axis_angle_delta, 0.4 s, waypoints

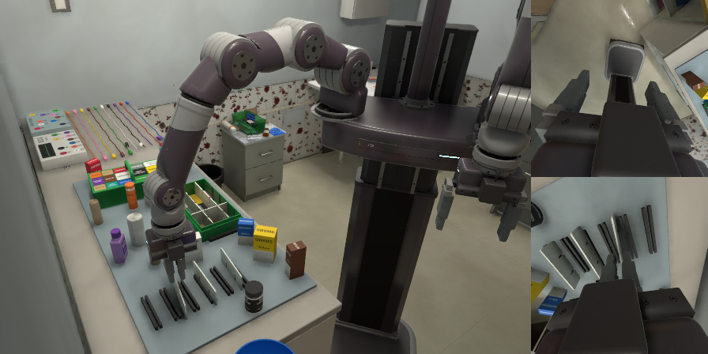R 432 -465 99, -1 0 -100, 67 -74 0, 13. L 336 100 299, 0 0 -100, 0 -100 0, 94. Base. Camera 977 -102 718, -83 -24 -50, -29 96 2

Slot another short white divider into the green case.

right position: -0.1 0.0 -5.0; rotation: 0.57 -0.75 0.33 0.8
left position: 0.0 0.0 0.0; rotation: 1.00 -0.07 0.06 0.1
base: 0.0 0.0 0.0
